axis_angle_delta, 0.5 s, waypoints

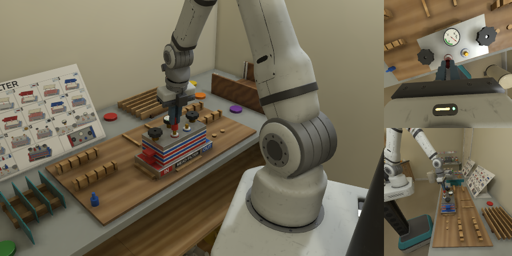R 442 -278 184, 11 -9 -99, -60 -80 0, 9. Base. Camera 55 580 703, 31 -81 -50, -93 -36 1

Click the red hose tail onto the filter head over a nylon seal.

position: 0.0 0.0 -0.7; rotation: -0.62 -0.75 0.23 0.1; gripper: 0.0
base: 0.0 0.0 0.0
